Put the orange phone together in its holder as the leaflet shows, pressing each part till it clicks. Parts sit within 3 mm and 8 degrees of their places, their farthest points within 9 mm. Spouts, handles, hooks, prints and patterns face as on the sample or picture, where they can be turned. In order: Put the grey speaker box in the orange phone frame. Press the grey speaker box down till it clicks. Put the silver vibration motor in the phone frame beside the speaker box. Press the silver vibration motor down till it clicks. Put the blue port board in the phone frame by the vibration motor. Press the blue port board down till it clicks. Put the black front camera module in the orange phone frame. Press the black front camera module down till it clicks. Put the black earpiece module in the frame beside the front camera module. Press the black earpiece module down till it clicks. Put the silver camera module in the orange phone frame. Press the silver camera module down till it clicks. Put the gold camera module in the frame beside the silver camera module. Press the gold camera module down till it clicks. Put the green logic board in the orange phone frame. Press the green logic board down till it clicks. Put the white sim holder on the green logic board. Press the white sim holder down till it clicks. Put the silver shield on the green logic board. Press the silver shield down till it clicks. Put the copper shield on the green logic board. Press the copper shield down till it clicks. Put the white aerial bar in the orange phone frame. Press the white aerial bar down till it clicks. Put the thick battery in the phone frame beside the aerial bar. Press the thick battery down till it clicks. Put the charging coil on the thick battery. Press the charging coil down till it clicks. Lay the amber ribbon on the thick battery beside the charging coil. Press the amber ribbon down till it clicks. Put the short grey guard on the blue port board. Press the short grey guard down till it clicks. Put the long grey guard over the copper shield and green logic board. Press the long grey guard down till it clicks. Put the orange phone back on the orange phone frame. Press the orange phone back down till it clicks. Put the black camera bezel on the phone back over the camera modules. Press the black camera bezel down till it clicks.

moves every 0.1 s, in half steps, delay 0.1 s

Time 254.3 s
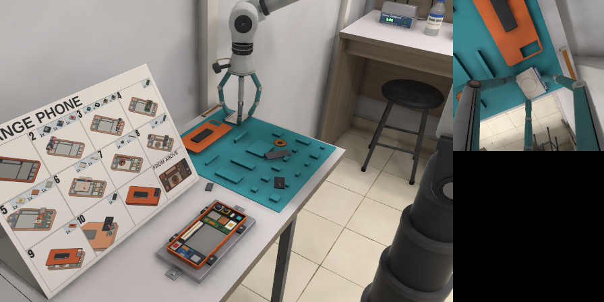C535 R516653518500600500502500600065t500462699i533519699m465520699e597542518

R499460496
R499464496
hold
hold
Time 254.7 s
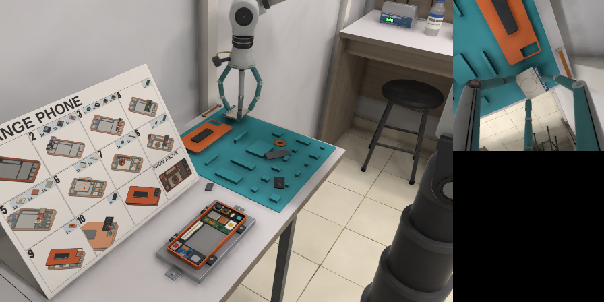C535 R516648518500600500502500600065t500462699i533519699m465520699e598539518

hold
hold
R497492475
R494486448
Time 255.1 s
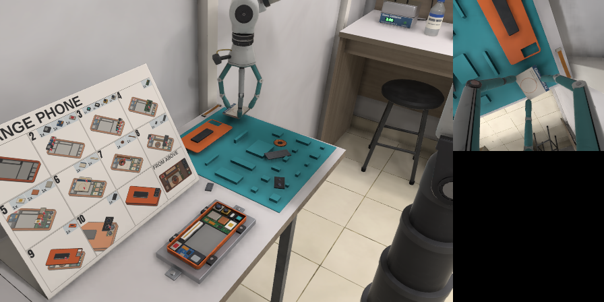C535 R516647518500600500502500600065t500462699i533519699m465520699e598539518

R487484410500502500500
R481484380
R479486359
R478488350500502500500e449492482
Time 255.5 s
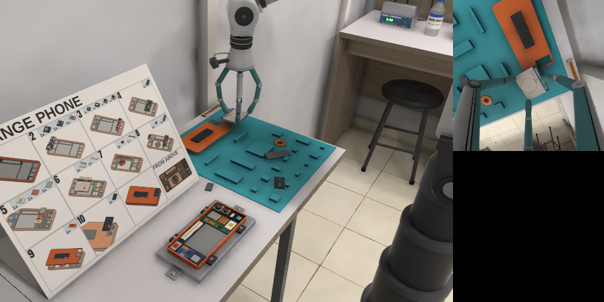C535 R514645507500600500503500600065t500462699i533519699m465520699e596538518

R477490349500504500500
R477492349
R477492349500504500500
R477494349
